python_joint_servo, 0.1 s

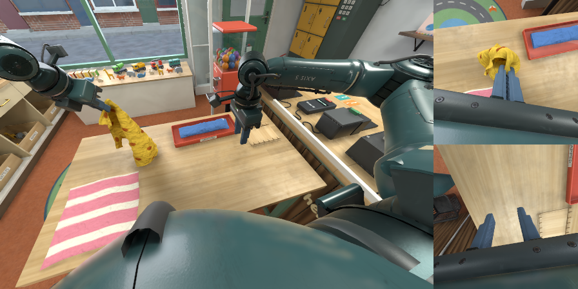R joints 94 56 -91 118 -87 91 -25, 399 -219 1021, 0 0 -100, 100 -6 0, 40. L joints 98 45 -89 94 82 -67 26, 589 171 1098, 48 -24 -84, -44 -90 0, 2. Torso joints 432. Base. Head -20 48. Camera 103 -27 1359, 63 -23 -74, -34 -94 0
right.servo_j([1.646, 0.976, -1.585, 2.059, -1.516, 1.593, -0.428])
right.gripper.move(0.040)
left.servo_j([1.703, 0.788, -1.548, 1.647, 1.439, -1.161, 0.450])
left.gripper.move(0.002)
torso.move(0.432)
base.move(0.000, 0.000, 0.000)
head.move(-0.350, 0.839)

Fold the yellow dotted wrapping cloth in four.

left.servo_j([1.730, 0.816, -1.510, 1.733, 1.463, -1.174, 0.451])
left.gripper.move(0.000)
